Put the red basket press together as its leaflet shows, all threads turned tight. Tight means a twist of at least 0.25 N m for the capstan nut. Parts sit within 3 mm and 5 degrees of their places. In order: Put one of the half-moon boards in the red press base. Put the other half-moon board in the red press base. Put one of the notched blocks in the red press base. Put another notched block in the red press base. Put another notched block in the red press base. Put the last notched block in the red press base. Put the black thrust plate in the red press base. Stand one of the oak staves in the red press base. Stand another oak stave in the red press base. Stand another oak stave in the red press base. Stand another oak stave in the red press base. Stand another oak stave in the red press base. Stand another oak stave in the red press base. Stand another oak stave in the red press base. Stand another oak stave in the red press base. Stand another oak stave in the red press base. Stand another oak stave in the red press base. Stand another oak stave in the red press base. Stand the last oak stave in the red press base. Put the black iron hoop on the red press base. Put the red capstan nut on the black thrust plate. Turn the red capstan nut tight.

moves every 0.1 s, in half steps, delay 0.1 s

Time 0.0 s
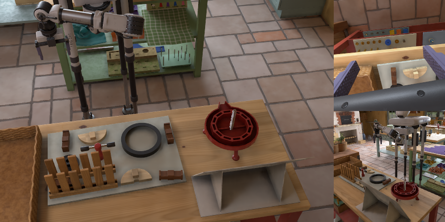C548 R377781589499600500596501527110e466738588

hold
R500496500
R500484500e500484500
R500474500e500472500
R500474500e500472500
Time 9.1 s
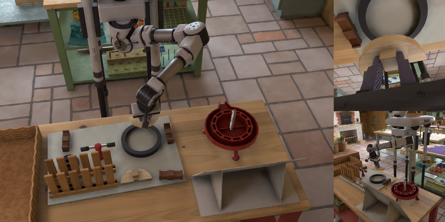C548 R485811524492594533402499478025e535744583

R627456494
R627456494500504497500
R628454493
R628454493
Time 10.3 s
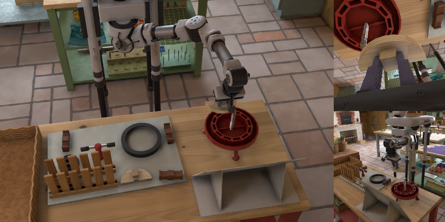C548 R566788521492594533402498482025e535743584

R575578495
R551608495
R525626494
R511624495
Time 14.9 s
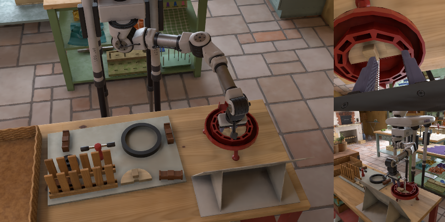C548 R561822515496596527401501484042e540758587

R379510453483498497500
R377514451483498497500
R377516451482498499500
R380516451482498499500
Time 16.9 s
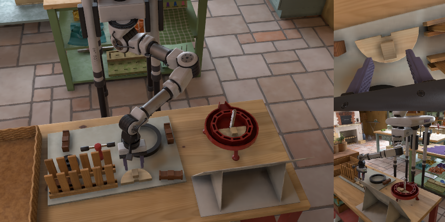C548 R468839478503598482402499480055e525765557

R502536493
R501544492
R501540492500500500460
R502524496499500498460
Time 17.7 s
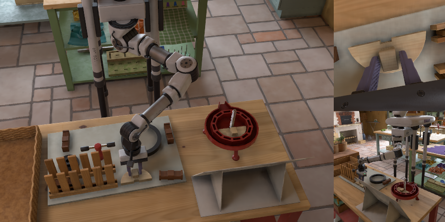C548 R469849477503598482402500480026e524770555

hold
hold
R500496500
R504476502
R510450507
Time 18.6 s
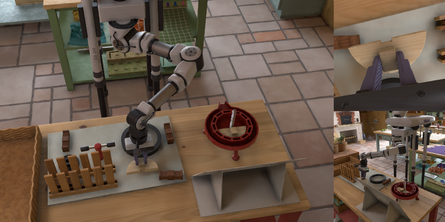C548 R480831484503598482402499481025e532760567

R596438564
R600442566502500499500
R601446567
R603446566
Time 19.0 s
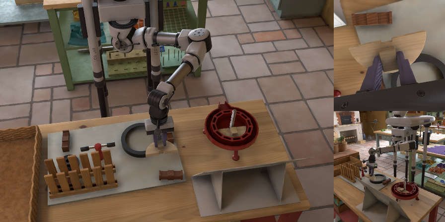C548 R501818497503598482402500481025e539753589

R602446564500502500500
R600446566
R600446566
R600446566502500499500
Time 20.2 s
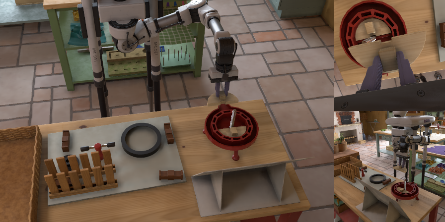C548 R565790538503598482401500483025e538750634

R556574536
R537604523500502500500
R518620511
R506616505
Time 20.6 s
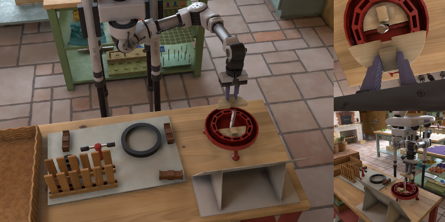C548 R574809544502598483401500484025e539760639

R500594500
R500566500
R500534500
hold
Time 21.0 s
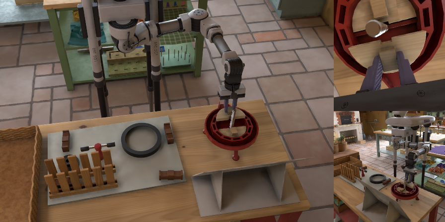C548 R574824544503598483401500484025e540768640

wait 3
R500500500
R499502496
R501504492
R505504489
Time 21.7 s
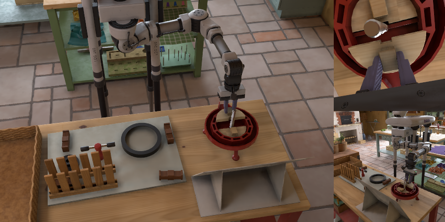C548 R574825544503598483401500484025e540768639

R505504489
R500504490
R501506492
R502508493
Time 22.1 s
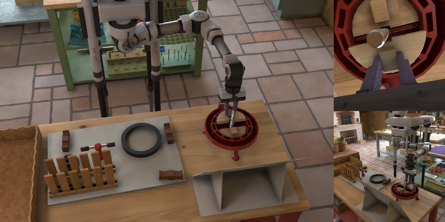C548 R574826541503598483401500484025e541768637

R502510496
R502510499
R500512500
R500512500
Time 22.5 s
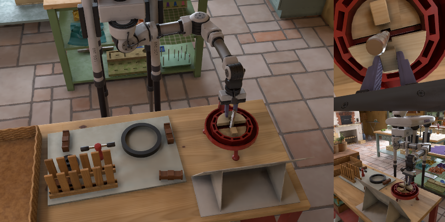C548 R575828541503598483401500484025e541770636

R500512500
R500510500
R498510501
R498512501
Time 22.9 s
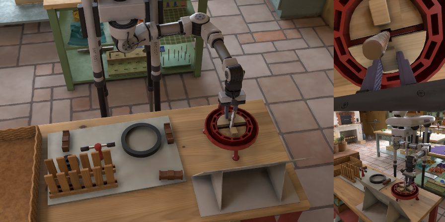C548 R575831541503598483401500484025e541771636

R500512500
R502512499
R500510500
R500510500
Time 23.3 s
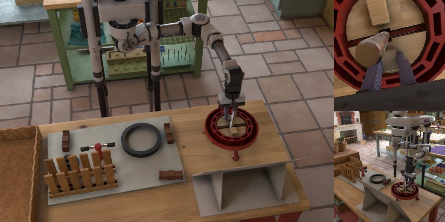C548 R575833541503598483401500484025e541772636

R500506500
hold
hold
R500502500500500500517
hold
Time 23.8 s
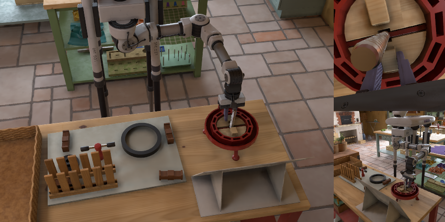C548 R574834541503598483401500484025e541772636

hold
hold
hold
R500500500
R498490501
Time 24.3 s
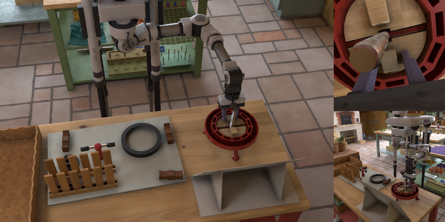C548 R574834541503598483401500484042e541773636

R499468506
R499438506500506500500
R498410504500518500500
R490394500500532500540
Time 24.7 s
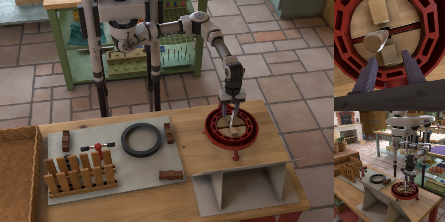C548 R574823542502598482401500490042e541767637

R476392498500544500540
R455408493502550499540
R434436491502550499540
R415472488501550502540
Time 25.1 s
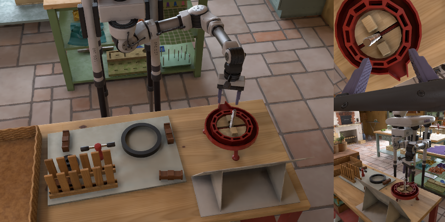C548 R565803540497598483403501523079e540759636

R398506486501552502531
R389534484500556500500
R387550484500560500500e509542491
R388558485501560502500e510542483
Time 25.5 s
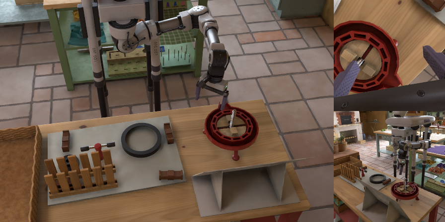C548 R543808538491599486420501560110e541763636

R391560486501560502500e509536476
R393562486501558502500e510538473
R396566487500558503500e510542463
R405574488500556503500
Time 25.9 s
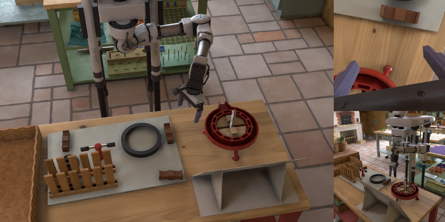C548 R520822535485599492453500588110e543771629

R419580490500552500500
R438578493500540500500
R465564496500522500500
R484546499500508500500
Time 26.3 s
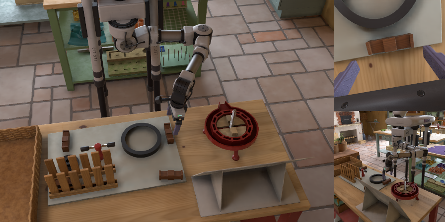C548 R507837533483599497480500598110e544779622

R494522499
hold
hold
hold
R497520500
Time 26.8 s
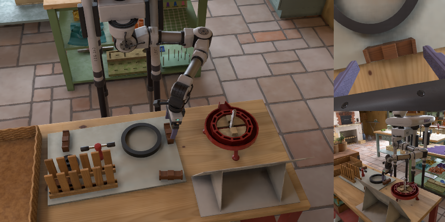C548 R506840533483599497481500598110e544780622

R493540500500500503500
R492548499
R492542499500500500460
R494526499500500500460
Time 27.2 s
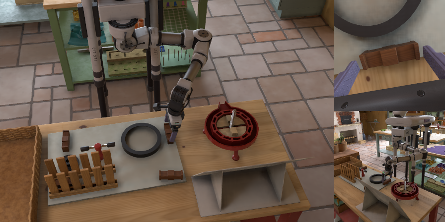C548 R505848533482598497481500598110e543785621

R497510500500500500460
hold
hold
R500500500500500500460
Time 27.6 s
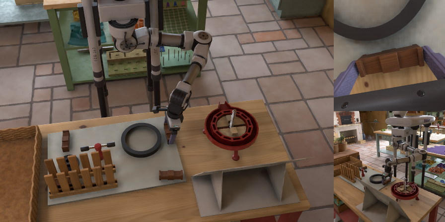C548 R504850533482598497481500598100e543785621

R500496500500500500490
R504474499500500500490
R513446501500500500490
R537420500e503464515
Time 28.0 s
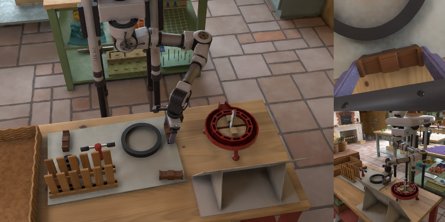C548 R505847533482598497481500598099e543782622

R563406501e501460519
R584404500500502500500
R599408500
R604416500
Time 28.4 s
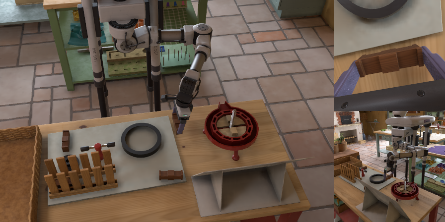C548 R519827533482598496482500598099e544773625

R609418500
R610420501
R610420501500502497500
R609420500
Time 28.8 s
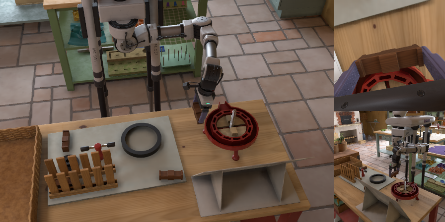C548 R542810533482598497482500598099e543765624

R610422499e495436469
R613428499500500500500e493436460
R613436499e493452453
R604468500499502498500e499482448
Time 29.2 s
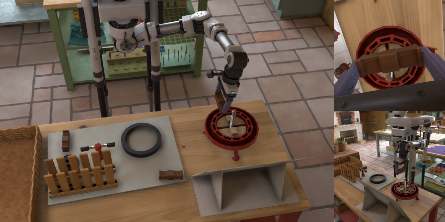C548 R565794533482598497483500599099e542753616

R592508500
R569558499
R547596500
R524620500
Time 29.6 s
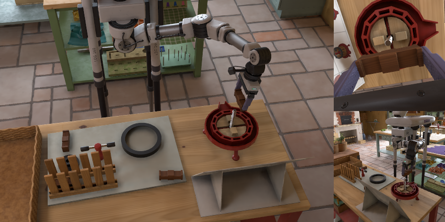C548 R582798533482598497484500599099e543758609

R510622500
R500602500
R500572500
R500536500
